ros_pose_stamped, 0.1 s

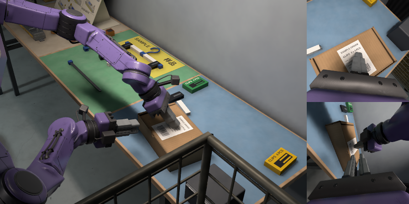R 495 -114 922, 94 25 -24, 23 6 97, 13. L 631 -81 884, 53 -24 -81, -42 -91 0, 0. Base. Camera 384 -924 1632, 16 78 -60, 98 -20 1
right_pose: {position: {x: 0.4945, y: -0.1143, z: 0.9225}, orientation: {x: 0.479, y: 0.624, z: 0.491, w: 0.376}}
right_gripper: {position: 0.0131}
left_pose: {position: {x: 0.6313, y: -0.0813, z: 0.8840}, orientation: {x: 0.930, y: -0.206, z: 0.299, w: 0.065}}
left_gripper: {position: 0.0000}
base: {forward: 0.0000, left: 0.0000, turn_left: 0.000}

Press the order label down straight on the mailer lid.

right_pose: {position: {x: 0.4950, y: -0.1142, z: 0.9222}, orientation: {x: 0.479, y: 0.624, z: 0.491, w: 0.376}}
left_pose: {position: {x: 0.6252, y: -0.0822, z: 0.8909}, orientation: {x: 0.931, y: -0.206, z: 0.295, w: 0.065}}
base: {forward: 0.0001, left: 0.0000, turn_left: 0.001}
